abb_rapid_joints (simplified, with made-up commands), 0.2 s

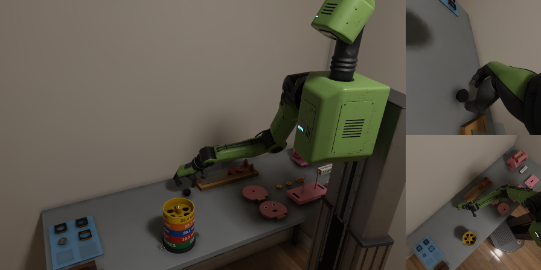R joints -8 33 90 -55 28, 420 -452 61, -11 -29 -95, 93 -37 0, 45, tips 15 17 124, 23 77 125, 7 77 125, -10 40 66. Torso joints 837. Base. Camera 577 782 904, -17 -89 -43, -98 17 2
MoveAbsJ [-7.7,33.0,89.9,-55.2,28.0], v10, fine, tool0;
g_MoveTo 45.4;
Set_thumb [14.8,16.7,124.1];
Set_index [23.4,77.0,125.3];
Set_middle [6.7,77.1,124.9];
Set_ring [-10.3,40.4,65.9];
Set_torso [837.0];
Set_base [0.0,0.0,0.0];

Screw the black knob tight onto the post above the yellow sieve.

MoveAbsJ [-7.4,31.7,85.7,-50.0,25.2], v150, fine, tool0;
g_MoveTo 38.1;
Set_thumb [15.8,23.7,124.1];
Set_index [23.4,74.0,125.2];
Set_middle [6.7,74.1,124.9];
Set_ring [-10.3,40.4,64.0];
Set_base [0.2,0.0,0.0];
